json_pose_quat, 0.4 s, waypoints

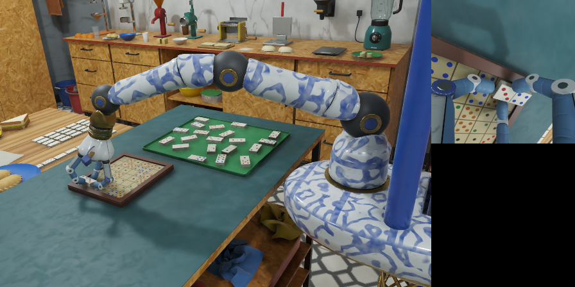R 692 338 22, 25 22 -94, 97 0 25, 29, tips 0 -22 132, 20 11 132, -20 10 132. Base. Camera -110 892 546, 51 -75 -42, -84 -54 -5
{"arm": {"position": [0.692, 0.338, 0.022], "rotation": [0.012, 0.687, 0.707, 0.167], "gripper": 0.029, "thumb": [0.000, -0.022, 0.132], "index": [0.020, 0.011, 0.132], "middle": [-0.020, 0.010, 0.132]}, "base": [0.000, 0.000, 0.000]}

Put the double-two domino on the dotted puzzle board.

{"arm": {"gripper": 0.038, "thumb": [0.000, -0.027, 0.133], "index": [0.023, 0.014, 0.133], "middle": [-0.023, 0.014, 0.133]}}
